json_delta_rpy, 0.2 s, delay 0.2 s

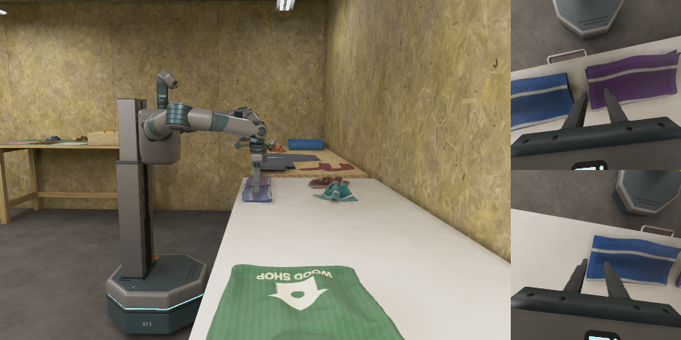R 578 -449 864, 0 9 -100, 1 100 9, 40. L 582 -127 863, 0 9 -100, 8 99 9, 40. Base. Camera 586 -2059 1206, -1 99 -16, 100 1 0

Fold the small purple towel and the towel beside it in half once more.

{"right": {"position": {"x": 0.9, "y": 2.1, "z": -15.4}, "grip": 0.34}, "left": {"position": {"x": 2.0, "y": 0.7, "z": -15.4}, "grip": 0.33}}
